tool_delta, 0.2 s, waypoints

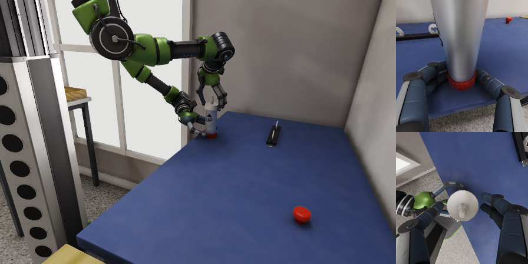R 64 226 890, 18 96 19, 75 -1 -67, 69, tips 0 -43 146, 12 43 147, -12 42 147. L 59 346 892, 77 34 -54, -60 10 -80, 48, tips 0 33 145, 12 -31 146, -12 -33 146. Base. Camera 366, 1 37 93, 100 -4 0

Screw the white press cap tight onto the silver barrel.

R499500499514499454493t500503500i500497500m500497500 L500499500479502507485t500483496i500513497m500515497 B500500500
